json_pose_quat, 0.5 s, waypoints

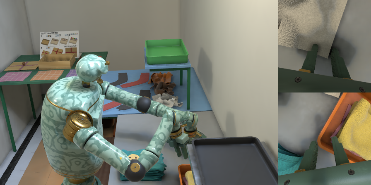R 562 -174 121, 26 1 -97, 68 -71 18, 30. L 631 2 15, 8 5 -100, -87 -48 -9, 27. Base. Camera 424 -1491 1027, -4 92 -40, 100 2 -5
{"right": {"position": [0.562, -0.174, 0.121], "rotation": [0.046, 0.916, 0.380, 0.123], "gripper": 0.030}, "left": {"position": [0.631, 0.002, 0.015], "rotation": [0.039, -0.861, 0.507, -0.022], "gripper": 0.027}, "base": [0.000, 0.000, 0.000]}

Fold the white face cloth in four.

{"left": {"position": [0.635, 0.005, 0.014], "gripper": 0.011}, "base": [0.000, 0.000, -0.001]}
